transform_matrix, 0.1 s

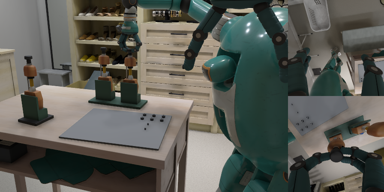R 416 -463 266, 1 0 -100, 71 -71 0, 19, tips 0 -19 129, 12 17 130, -12 17 130. L 301 437 381, -1 0 -100, 82 -58 -1, 126, tips 0 75 145, 12 -74 147, -12 -74 147. Base. Camera 485 837 466, -10 -95 -31, -99 10 0
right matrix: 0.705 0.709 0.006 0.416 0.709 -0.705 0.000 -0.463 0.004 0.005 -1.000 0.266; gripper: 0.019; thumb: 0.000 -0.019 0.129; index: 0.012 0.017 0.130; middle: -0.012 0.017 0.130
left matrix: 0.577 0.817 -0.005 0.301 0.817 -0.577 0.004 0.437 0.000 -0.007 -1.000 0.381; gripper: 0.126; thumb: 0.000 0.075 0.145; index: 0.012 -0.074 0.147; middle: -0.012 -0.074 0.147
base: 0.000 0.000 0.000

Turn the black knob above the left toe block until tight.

right matrix: 0.711 0.704 0.006 0.416 0.704 -0.711 0.000 -0.463 0.004 0.005 -1.000 0.266; gripper: 0.004; thumb: 0.000 -0.001 0.118; index: 0.012 0.001 0.121; middle: -0.012 0.002 0.122
left matrix: 0.577 0.817 -0.006 0.301 0.817 -0.577 0.004 0.437 0.000 -0.007 -1.000 0.381
